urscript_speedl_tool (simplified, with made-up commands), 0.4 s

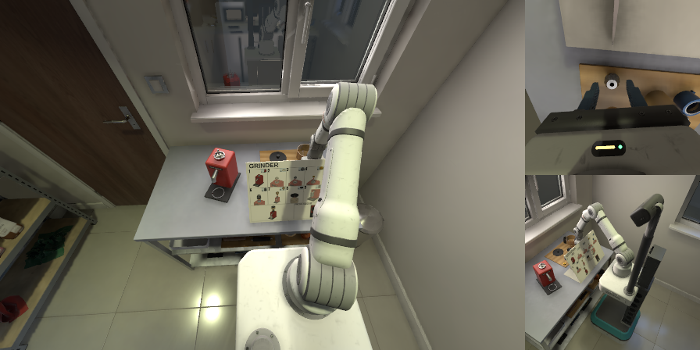R 255 754 607, 0 100 0, -97 0 -23, 50. Base. Camera 1600, 0 78 62, 100 0 0

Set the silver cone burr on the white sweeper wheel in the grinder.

speedl(in_tool([0.001, -0.001, 0.047, 0.00, 0.00, 0.00]), a=5)
rq_move(140)
set_base([0.000, 0.000, 0.000])
